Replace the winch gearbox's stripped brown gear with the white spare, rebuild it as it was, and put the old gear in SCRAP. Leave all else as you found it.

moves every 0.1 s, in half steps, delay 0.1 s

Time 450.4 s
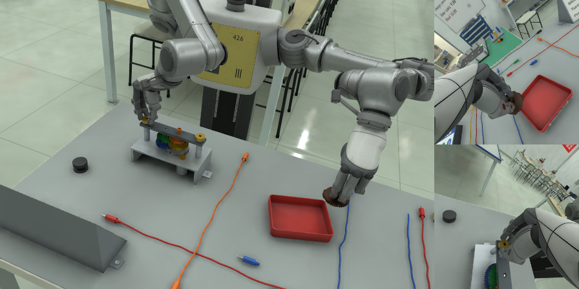C537 R468632443499600499435500576016t516534634i525568635m507565635r489547560e464545501 L578631388500600500537500593009t516464634i526437636m507439636r489454563e647602475

R497496500500496500500t500501500i500500499m500499500
R497496500500484500500t500499500i500501500m500501500
R497496500502464499500e505490509
R498496501500438500500t500500499i500501500m500501499
R498498501500410500500t500499500i500502500
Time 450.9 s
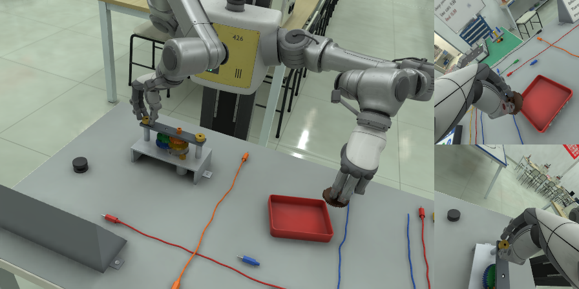C537 R467632443499600500429500571019t516533635i526569635m507567636r489547560e465544502 L578631388500600500537500593009t516464634i526437636m507439636r489454563e647601475

R498496504500394500500t499496500i500504500m500504500
R498498504500388500500m500504500e455460549
R498498504499388498500t500497500i500501500m500503500
R500498503499388498500t500499500
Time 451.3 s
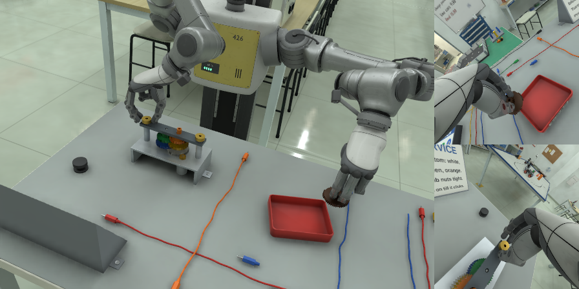C537 R467632443499600500400499503026t515529634i526572635m507571635r489547560e458536511 L578631388500600500537500593009t516464634i526437636m507439636r489454563e647601475

R501500504499388498500m500501500r500498505
R499500506499388498500r500497507e365518538
R498498504499388498500r500497507
R496498501499388498500t500501500r500499506
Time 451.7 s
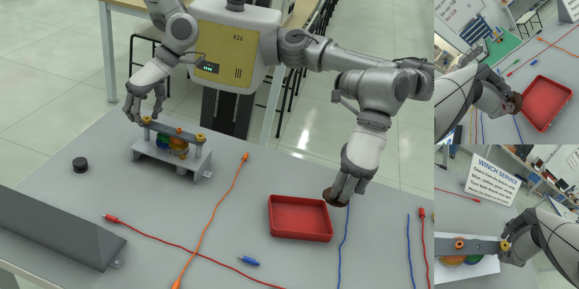C537 R468632443499600500429500430028t515528634i526572635m507573635r489545564e437533521 L578631388500600500537500593009t516464634i526437636m507439636r489454563e647601475

R497500502500388497500
R498500504500388497500i500501500r500500503e385564535
R496498501500396497500
R493498501500410497500
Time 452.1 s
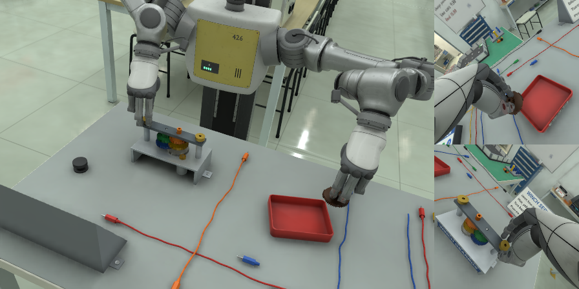C537 R468632444499600501502501400027t515529634i526572635m507573635r489544570e412543528 L578631388500600500537500593009t516464634i526437636m507439636r489454563e647601475

R494498499500422497500e470528504
R499498498499426498500e449564487
R499498498499424498500e431604471
R496500501502420499500e434624458
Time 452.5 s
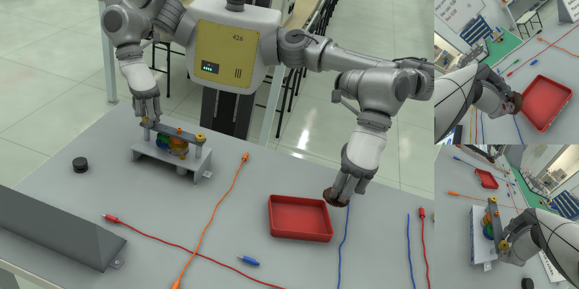C537 R467632443499600500553501415028t515529634i526573635m507573635r489544571e402551530 L578631388500600500537500593009t516464634i526437636m507439636r489454563e647602475

R495500504502410499500
R498498504502398499500
R500498503502388499500
R501500502503386500500e542570405
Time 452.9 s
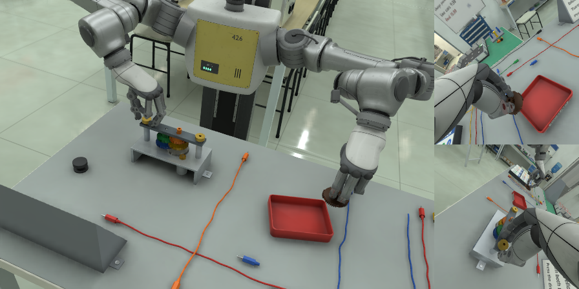C537 R467632443499600499592500460028t515529634i526573635m507573635r489544571e393573520 L578631388500600500537500593009t516464634i526437636m507439636r489454563e647602475

R501502502503386500500
R501502502501388502500e576538406
R500502503502418503500
R500500503502462503500
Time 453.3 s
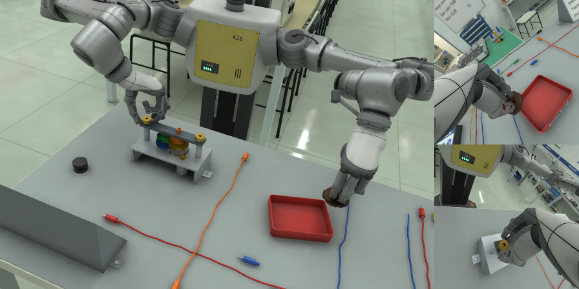C537 R467632443501600498588500548028t515529634i526573635m507573635r489544571e403585503 L578631388500600500537500593009t516464634i526437636m507439636r489454563e647601475

hold
hold
hold
hold
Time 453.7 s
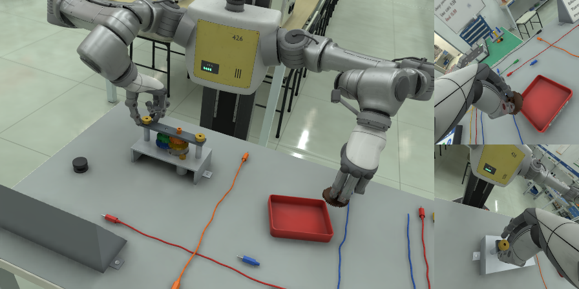C537 R467632443500600499578500562028t515529634i526573635m507573635r489544571e407586499 L578631388500600500537500593009t516464634i526437636m507439636r489454563e647601475

R500498503t500503500i500498500m500497500
Rt501505500i500495500m500495500
Rt501505500m500495500
Rt501505500i500495500m500495500
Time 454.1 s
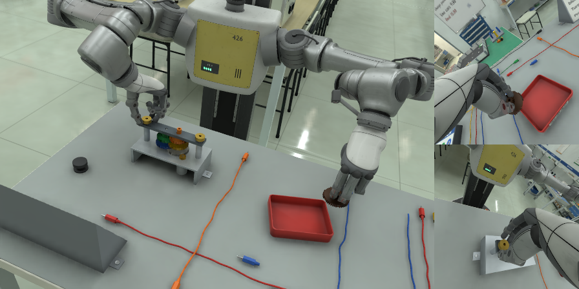C537 R467632443500600500578500562025t515530634i526572635m506571635r489544571e407586499 L578631388500600500537500593009t516464634i526437636m507439636r489454563e647602475

Rt500500499i500495500m500495500
Rt500502499i500499500m500499499
Rt501513496i499496498m500495497r500500498
Rt502523493i498492497m500492496r500500497
R497498502500512500500t503527491i498489496m500489495r500500497
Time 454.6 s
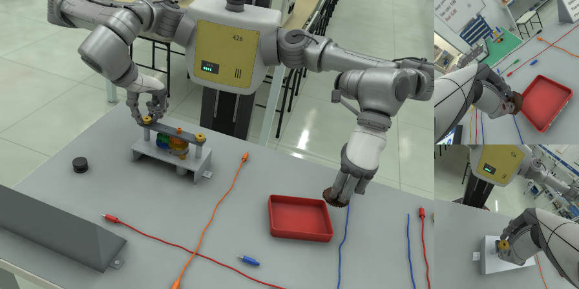C537 R467632443500600500578501562018t516532634i526567635m507567635r489544571e407586499 L578631388500600500537500593009t516464634i526437636m507439636r489454563e647602475

R498498504500552500500t503526491i498488496m499488495r500500497
R498498504500588500500t502525491r500500497e444476562
R497498505499606498500t502524491r500500497
R499498506499610498500t502524491m500490496r500500497e448454582
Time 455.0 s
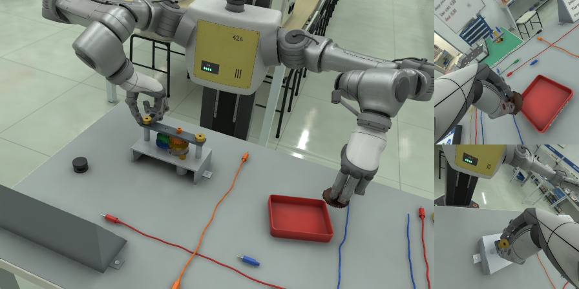C537 R467633443499600500591501542015t516535634i526567635m506566635r489544567e401583506 L578631388500600500537500593009t516464634i526437636m507439636r489454563e647601475

R499498506499610498500t502524491r500501497
R500498503497606500500t502525491r500501497e482430573
R500498503496596498500t502524491
R501498504496588498500t502525491r500501498e522418547
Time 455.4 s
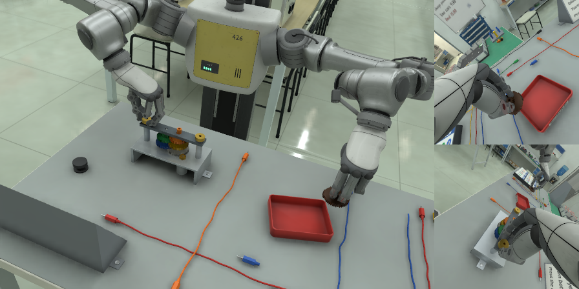C537 R467633443498600501591502458015t516535634i526567635m506565635r489544563e393572522 L578631388500600500537500593009t516464634i526437636m507439636r489454563e647601475

R502498503497584500500t502525491
R502498503499584498500t502525491r500501499
R502498503497586500500t502525491r499501499e518480496
R502498503497594500500t502525491
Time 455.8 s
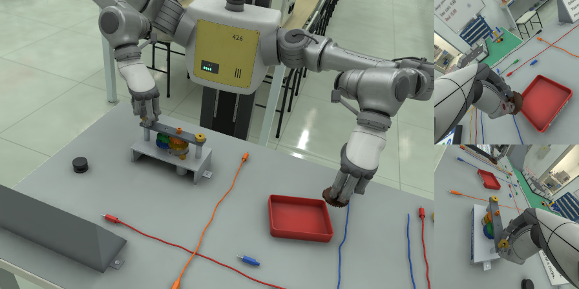C537 R467633443499600501549501413015t516535634i526567635m506565635r489546561e397557529 L578631388500600500537500593009t516464634i526437636m507439636r489454563e647602475

R503498500497602500500t502525491
R503498500498608501500t502525491e567466447
R503498500498610501500t502525491
R502498499498610501500t502525491e604456438
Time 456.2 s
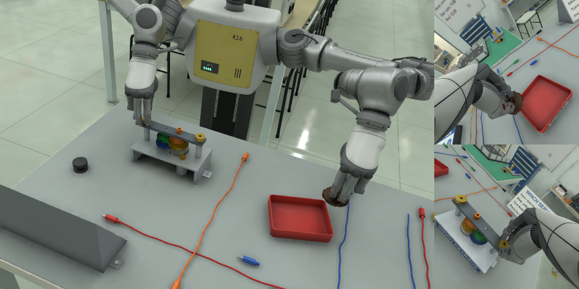C537 R467633444501600500491500400015t516534634i526567635m506565635r488546560e405553523 L578631388500600500537500593009t516464634i526437636m507439636r489454563e647601475

R502498499500608503500t502525491
R502496499500608503500t502525491
R500498497500610503500t502526490m500491496e609486444
R500498497501610502500t502526490
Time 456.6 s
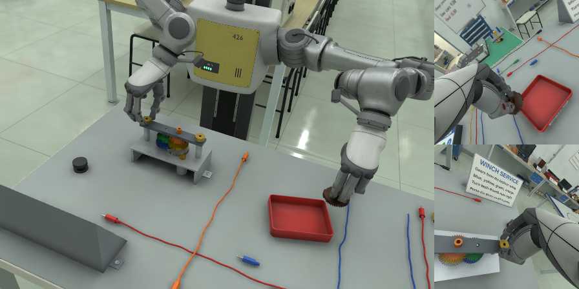C537 R467633444501600500418500443016t516534634i525566635m506565635r488546560e425546512 L578631388500600500537500593009t516464634i526437636m507439636r489454563e647601475

R500496497501610502500t503527490m500490495
R501498492498610501500t503528490e586514454
R500498484497612502500t503530489i498487496m500496498e601506463
R498498478495614504500t503530489i498487496m500498500e609504470
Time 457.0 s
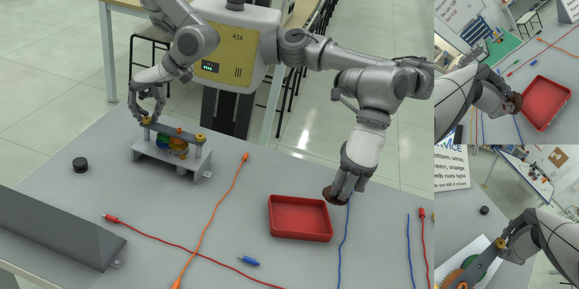C537 R467633447501600502401500516013t515532635i526567635m506556630r488546560e443546504 L578630389500600500537500593009t516464634i526437636m507439636r489454563e647602474

R490498472495610504500t503528490e622502477
R484496467492574503500t503526490i498490497m500499500e591502486
Rt501518493i499491497m500498500e542506492
R474500477494510502500t501515494
